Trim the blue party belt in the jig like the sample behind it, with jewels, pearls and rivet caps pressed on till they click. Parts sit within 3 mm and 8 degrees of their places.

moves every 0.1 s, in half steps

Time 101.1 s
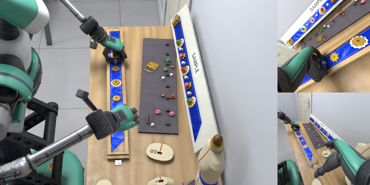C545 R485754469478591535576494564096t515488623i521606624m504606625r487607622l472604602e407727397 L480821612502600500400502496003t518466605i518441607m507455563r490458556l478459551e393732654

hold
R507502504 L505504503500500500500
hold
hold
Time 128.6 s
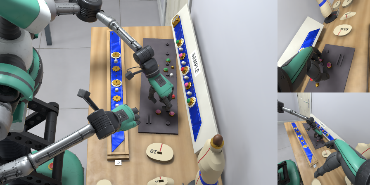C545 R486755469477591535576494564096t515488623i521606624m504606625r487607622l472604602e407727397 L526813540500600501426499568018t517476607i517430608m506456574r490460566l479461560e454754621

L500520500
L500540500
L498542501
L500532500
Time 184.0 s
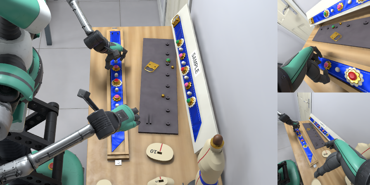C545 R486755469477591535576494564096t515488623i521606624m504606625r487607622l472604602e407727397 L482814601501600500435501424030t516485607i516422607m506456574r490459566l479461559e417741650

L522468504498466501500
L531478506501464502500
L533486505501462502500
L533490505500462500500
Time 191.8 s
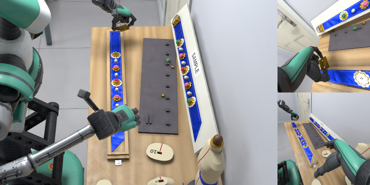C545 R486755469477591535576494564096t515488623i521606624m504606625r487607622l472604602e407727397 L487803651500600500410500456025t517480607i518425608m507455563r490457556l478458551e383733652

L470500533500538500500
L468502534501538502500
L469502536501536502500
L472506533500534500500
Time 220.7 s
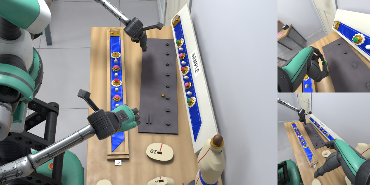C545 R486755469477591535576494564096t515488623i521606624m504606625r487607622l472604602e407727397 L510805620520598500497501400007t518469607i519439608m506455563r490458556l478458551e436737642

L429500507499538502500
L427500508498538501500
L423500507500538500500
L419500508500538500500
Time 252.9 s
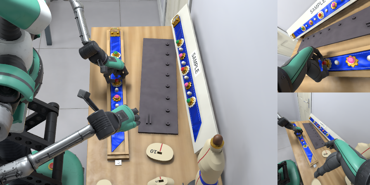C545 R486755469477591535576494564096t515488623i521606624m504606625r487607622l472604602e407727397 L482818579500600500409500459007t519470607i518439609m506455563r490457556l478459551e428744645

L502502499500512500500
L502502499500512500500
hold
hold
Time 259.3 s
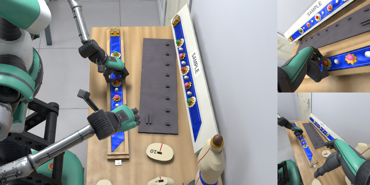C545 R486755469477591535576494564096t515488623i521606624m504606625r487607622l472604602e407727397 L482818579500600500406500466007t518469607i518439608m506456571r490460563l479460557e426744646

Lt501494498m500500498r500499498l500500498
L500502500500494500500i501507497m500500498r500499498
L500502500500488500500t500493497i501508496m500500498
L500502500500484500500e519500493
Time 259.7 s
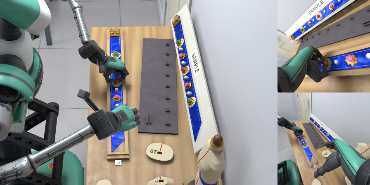C545 R486755469477591535576494564096t515488623i521606624m504606625r487607622l472604602e407727397 L482818579500600499408500461006t517469607i518439608m506456569r490459561l479460556e427745646

L500502500500482500500t502492496i502509495m500500499r500500499l500500499
L499502502500484500500
L499502502500486500500t502491496i502510495m500500498r500500498l500499499
L500500500
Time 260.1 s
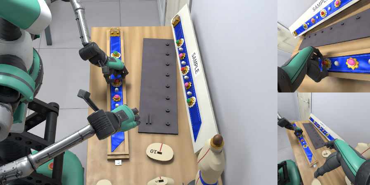C545 R486755469477591535576494564096t515488623i521606624m504606625r487607622l472604602e407727397 L482818579501600499413500451006t517469607i519439608m507456568r490459560l479460555e430745644

L500498500501496502500t502489495i502512494l500499499
L500496500
L500494500
L500494500t501487493i501513492m500499499r499499499l500500499
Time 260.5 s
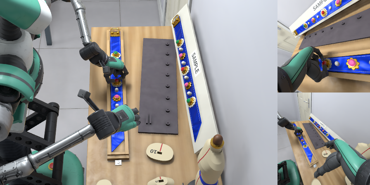C545 R486755469477591535576494564096t515488623i521606624m504606625r487607622l472604602e407727397 L482817579500600499413500451006t517469607i519439608m507456567r490459559l478459554e431745644

Lt501486493i501514492m500499498
Lt502485492i502515492r500499498
hold
Lt503484491i504516490m500500499l501500499
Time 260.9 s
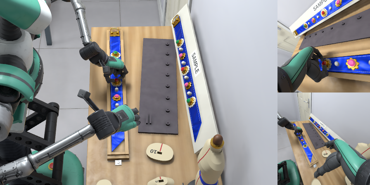C545 R486755469477591535576494564096t515488623i521606624m504606625r487607622l472604602e407727397 L482817579500600500413500451007t517469607i518439609m507455565r490458558l478459553e430745644

L500500500
L500502500t503482490i504517489m500500499l500499499
L500504500
L500504500m500500499r499499499
L500504500
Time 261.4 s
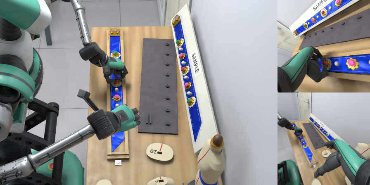C545 R486755469478591535576494564096t515488623i521606624m504606625r487607622l472604602e407727397 L482818579500600500413500451007t517469607i518439609m507455564r490457557l478458552e430745644

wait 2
Lt501488494i502511494
Lt500498499i500502499
Lt500501500i500499500
Lt500502500i500498500
Lt500503500i500498500
Lt500503500i500497500
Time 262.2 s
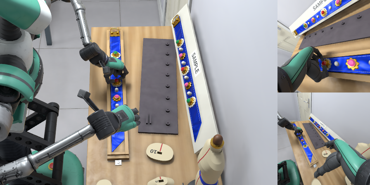C545 R486755469477591535576494564096t515488623i521606624m504606625r487607622l472604602e407727397 L482818579500600500413500451009t517471607i518437609m507455563r489457557l478458552e431745644

Lt500508500i499492500m500501503r500501502l500501502
Lt499511500i498488499m500500506r500502504
Lt500507499i499491499m500500506r500502506l501502505
Lm500500506r500500504
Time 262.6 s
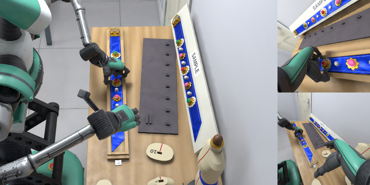C545 R486755469477591535576494564096t515488623i521606624m504606625r487607622l472604602e407727397 L482818579500600500413500451025t516481607i516426608m507456569r490459560l478459554e431745644

Lm500501505r500500503l500500503
Lr500500502l500500502
Lm500500502r500500502
Lr500500502
Ll501500501
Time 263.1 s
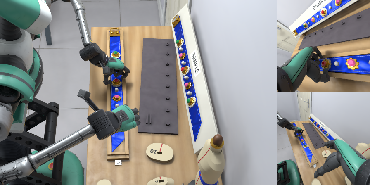C545 R486755469477591535576494564096t515488623i521606624m504606625r487607622l472604602e407727397 L482818579500600500413500451025t517481606i517425608m507456574r490459565l479460559e431745644

Lr500501501
hold
Ll500501501
L500494500
L500484500
L498472501
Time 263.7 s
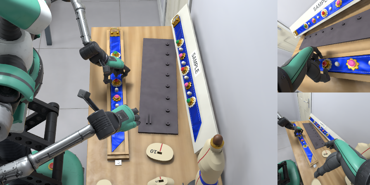C545 R486755469477591535576494564096t515488623i521606624m504606625r487607622l472604602e407727397 L482816579500600499413500451025t517481606i517425608m507456574r490460566l478461560e430745644

L498460501
L502448508
L511434530500502500500
L515428554500506500500
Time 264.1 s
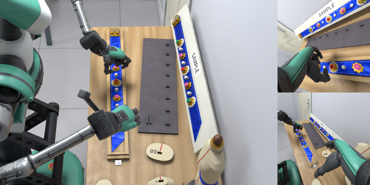C545 R486755469477591535576494564096t515488623i521606624m504606625r487607622l472604602e407727397 L483804583500600500412500452025t517481606i517425608m507456574r490460566l478461560e426741647

L519432574500508500500
L521442583500510500500
L525450589500514500500
L525454590500516500500
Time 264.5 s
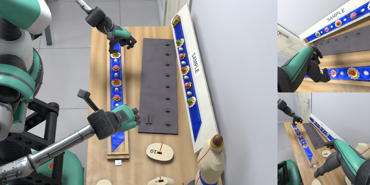C545 R486755469477591535576494564096t515488623i521606624m504606625r487607622l472604602e407727397 L489792601500600500409500460025t517481606i517425608m507456574r490460566l478461560e408735653

L528456592499516498500
L527460594499516498500
L527462596500516500500
L527464594500516500500
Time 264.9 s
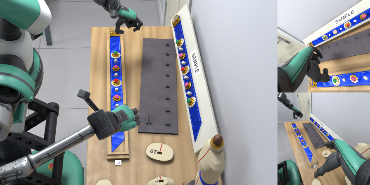C545 R486755469477591535576494564096t515488623i521606624m504606625r487607622l472604602e407727397 L495784621500600499404500471025t517481606i517425608m507456574r490460566l478461560e395732654

L527466594502516499500
L527468594502514499500
L525470589500510500500
L522474579499506498500
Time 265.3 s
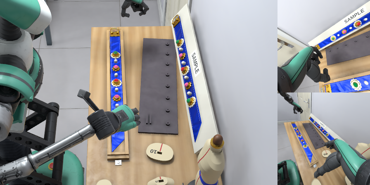C545 R486755469477591535576494564096t515488623i521606624m504606625r487607622l472604602e407727397 L501777640500600499402499479025t517481606i517425608m507456574r490460566l478461560e393732653

L518478564
L512486544
L506492521
hold
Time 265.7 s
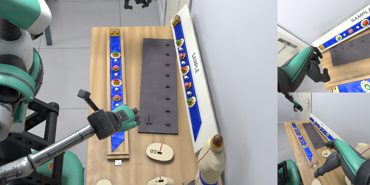C545 R486755469477591535576494564096t515488623i521606624m504606625r487607622l472604602e407727397 L503775648500600499402500480025t517481606i517425608m507456574r490460566l478461560e394731654

hold
L499500498
hold
L500500500500502500500
L500500500
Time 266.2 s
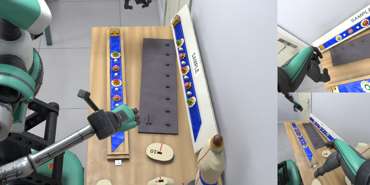C545 R486755469477591535576494564096t515488623i521606624m504606625r487607622l472604602e407727397 L503775648500600499402500480025t517481606i517425608m507456574r490460566l478461560e394731654

L500500500500500500500
hold
hold
hold
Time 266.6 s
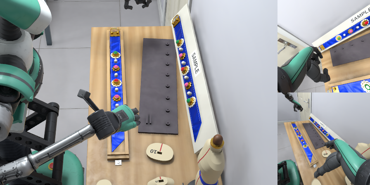C545 R486755469477591535576494564096t515488623i521606624m504606625r487607622l472604602e407727397 L503775648500600500402500480025t517481606i517425608m507456574r490460566l478461560e394731654

hold
hold
hold
hold
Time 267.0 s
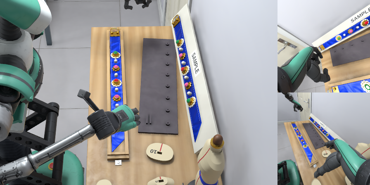C545 R486755469477591535576494564096t515488623i521606624m504606625r487607622l472604602e407727397 L503775648500600500402500480025t517481606i517425608m507456574r490460566l478461560e395731654

done
